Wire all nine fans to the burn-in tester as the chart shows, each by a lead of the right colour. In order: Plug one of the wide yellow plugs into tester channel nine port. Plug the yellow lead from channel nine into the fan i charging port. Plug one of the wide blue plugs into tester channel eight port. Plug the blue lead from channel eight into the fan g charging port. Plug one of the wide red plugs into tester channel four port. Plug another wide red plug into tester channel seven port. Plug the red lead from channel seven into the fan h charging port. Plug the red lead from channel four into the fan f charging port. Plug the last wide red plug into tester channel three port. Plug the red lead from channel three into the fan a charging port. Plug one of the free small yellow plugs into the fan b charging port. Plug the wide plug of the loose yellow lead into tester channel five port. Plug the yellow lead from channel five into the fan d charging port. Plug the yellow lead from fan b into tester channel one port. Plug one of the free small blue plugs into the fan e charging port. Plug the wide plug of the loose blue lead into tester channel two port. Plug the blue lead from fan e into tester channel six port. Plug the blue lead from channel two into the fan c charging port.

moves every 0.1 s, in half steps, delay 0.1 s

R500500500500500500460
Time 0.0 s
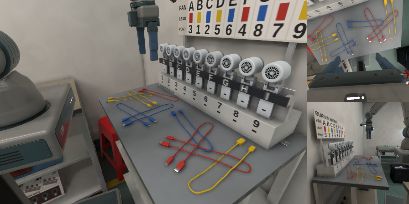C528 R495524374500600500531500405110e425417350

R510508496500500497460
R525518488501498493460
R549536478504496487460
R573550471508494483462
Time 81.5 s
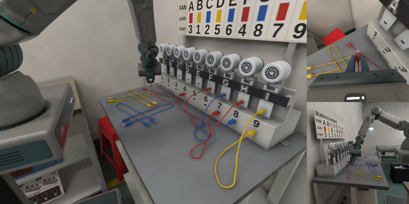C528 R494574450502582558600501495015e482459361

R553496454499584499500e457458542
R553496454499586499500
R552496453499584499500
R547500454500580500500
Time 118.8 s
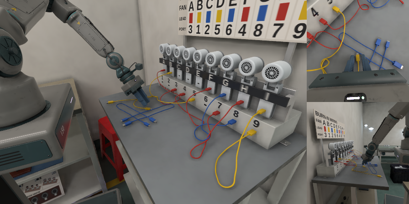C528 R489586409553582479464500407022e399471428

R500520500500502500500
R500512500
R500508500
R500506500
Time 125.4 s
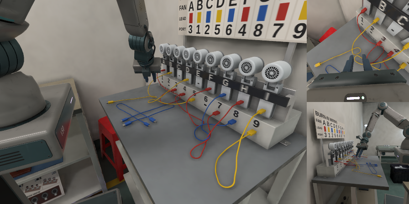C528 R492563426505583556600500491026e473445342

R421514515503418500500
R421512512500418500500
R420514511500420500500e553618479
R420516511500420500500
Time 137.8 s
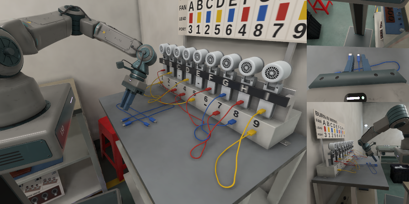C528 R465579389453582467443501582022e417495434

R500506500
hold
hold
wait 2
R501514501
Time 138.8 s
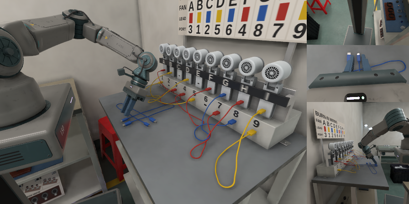C528 R465586389453582467444501583022e418499434

R500520500e506516500
R500512500e503508500
R500508500e503506500
R500508500e500506500
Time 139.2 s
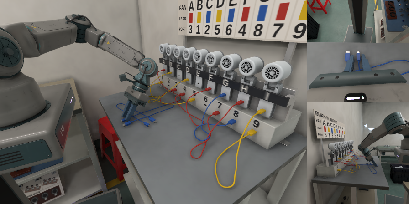C528 R465591389453582467443501582022e419502434

R500506500
hold
R500504500501500499478
hold
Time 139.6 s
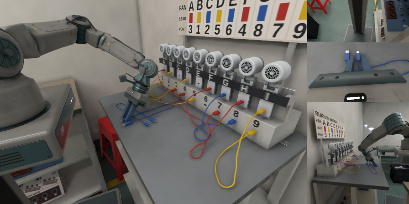C528 R465591389453582467443501582022e419503434

hold
R499504499
hold
hold
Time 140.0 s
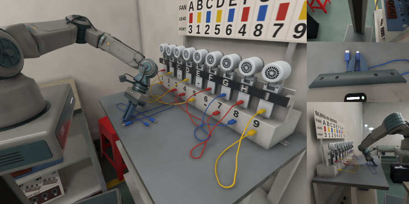C528 R465591389453582467443500582011e419503434

R499484499
R501460499500498500500
R510428498500486500500e482456499
R521414498500472500500e473456499
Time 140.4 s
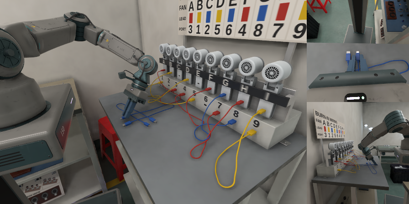C528 R466586389454582467442500582011e419500434

R541428501500448500500e473468499
R558456501499428501500e475484500
R569474503499416501500e470492502
R572482503500414500500e470496502
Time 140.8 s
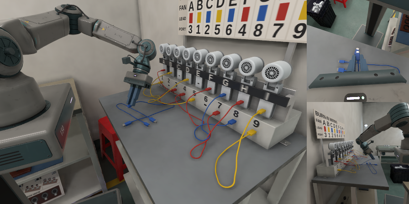C528 R475574389469582452416500554011e413493434

R574484505500414500500e465492502
R574486508500414500500e470484499
R574486510500414500500e472478498
R572486512501414499500e479466493
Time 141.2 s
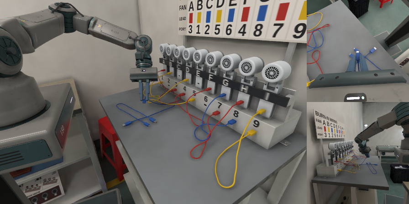C528 R489570391501582442400500497011e408491434

R572484512501414499500e486454489
R571484516501414499500e500438483
R571484519501414499500e517420474
R570486520501414499500
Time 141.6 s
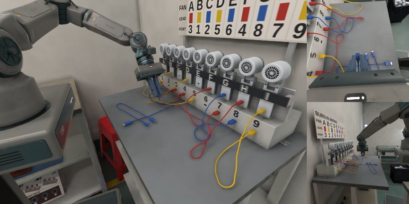C528 R504567394534582453419500441011e405483432

R568488519501414501500
R565486519501414501500
R561486520503420500500
R554484522503426500500
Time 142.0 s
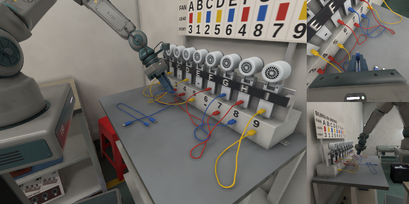C528 R517564398554582479465499406011e419459420

R551482522503430500500
R550482521503428500500e614436351
R550484521503428500500
R547490523503430500500
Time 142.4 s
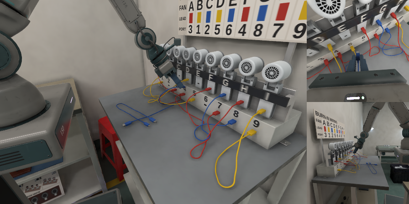C528 R527562401557582506512499401011e443441393

R548496522503440500500
R543512519503462500500
R540522519501482501500
R529522517
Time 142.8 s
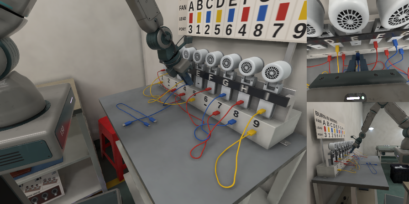C528 R537562406552581527546500411011e461439371

R520512511
R509504503
hold
hold
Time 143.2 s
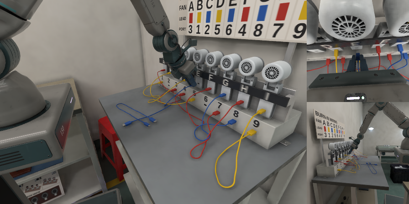C528 R540564408551582527547500412011e465443370

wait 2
R506498506
R513498510
R517500511
R520504508
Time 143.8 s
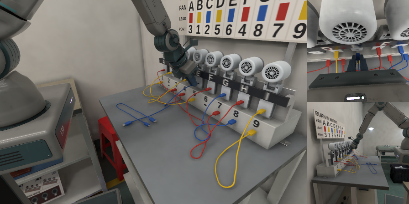C528 R542564409551582527547500412011e466444371

R521502510
R524498512501500499500
R526498514
hold
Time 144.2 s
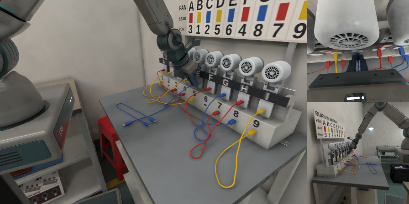C528 R543565409549583526546500411011e467445371

hold
R513498507
R500498500
R494498497
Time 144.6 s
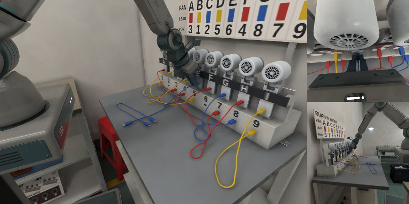C528 R543565409549583526546500411011e467445371

R491498494
R491500494
hold
hold
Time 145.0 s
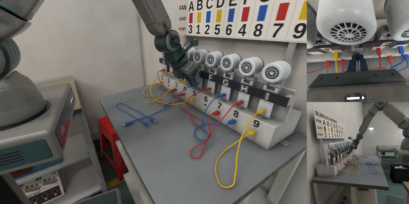C528 R542564409551581527547500412011e466444370

hold
hold
R500498503
R501496504
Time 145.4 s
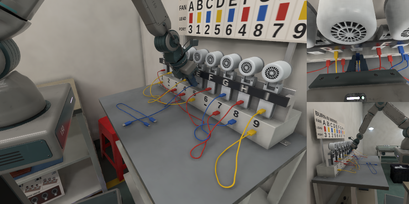C528 R542564409551582527547500412011e466444370

R509500506
R514504505
R520504508
R523500511
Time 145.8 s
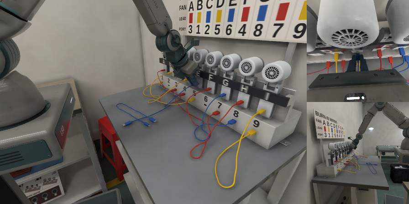C528 R543564410551582527547500412011e467445371

hold
R517500508
hold
hold
R504498501
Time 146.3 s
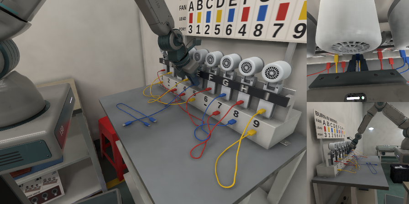C528 R544564410550582527547500412011e468446371

R497498497
hold
R497498497
hold
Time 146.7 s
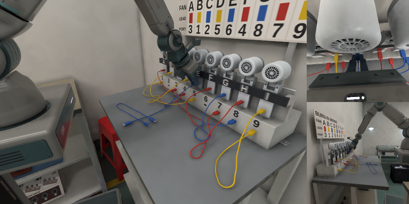C528 R544565410551582527547500412011e467445371

hold
R497498497500500500511
hold
hold
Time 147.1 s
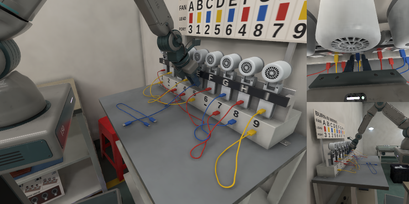C528 R544564410551582527547500412022e467445371

hold
R493494496
R481482490
R459472479500502500500
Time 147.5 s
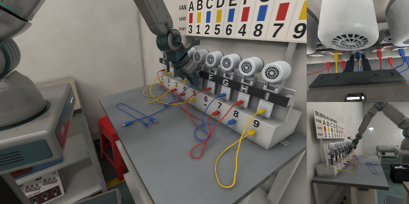C528 R543564410551582527547500412022e467445370

R434470467500506500500
R419484460500520500500
R419502460500540500500e425474569
R425520463499558501504e424496599
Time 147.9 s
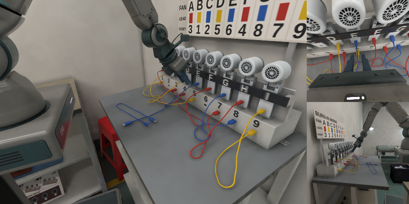C528 R530559403553581523539501408022e457437371

R432528464499568501500
R433530463499570501500
R433532463497572500500
R432532464497574500500
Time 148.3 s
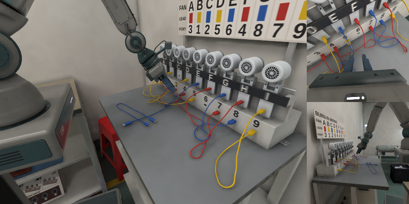C528 R516564395557582498495501400026e441438391

R429534464497576500500
R427532468499576499500
R430534471499572499500
R437538475499564499500
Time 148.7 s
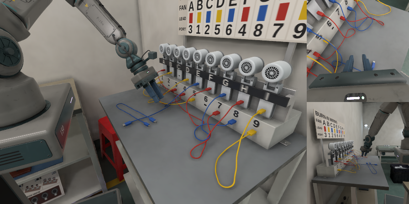C528 R502571388548582470446500416026e415459421

R456546479499546499500
R474546486499526501500
R489534494499510501500
R497520497
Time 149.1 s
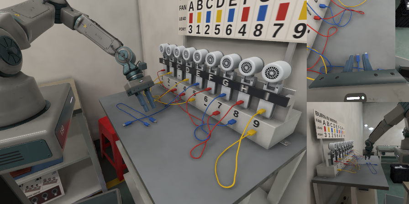C528 R494579385538582457425500434026e401481432

R500510500500500500500
hold
hold
hold
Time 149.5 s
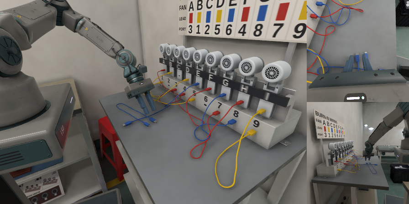C528 R494581385538582457425500434026e402483432

hold
R501512501
R504526501500502500500
R504536501
R504538501
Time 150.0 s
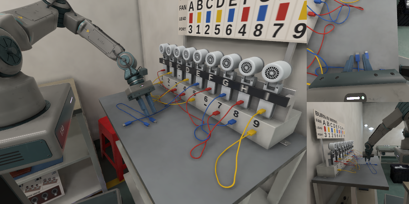C528 R494585385538582457424500435026e403485433

R500530500
R500520500
R500512500
R500508500
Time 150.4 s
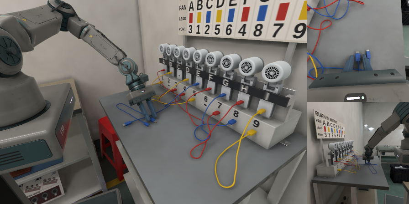C528 R494590385537582456424500435026e405489434

R500506500
R500506500
hold
hold
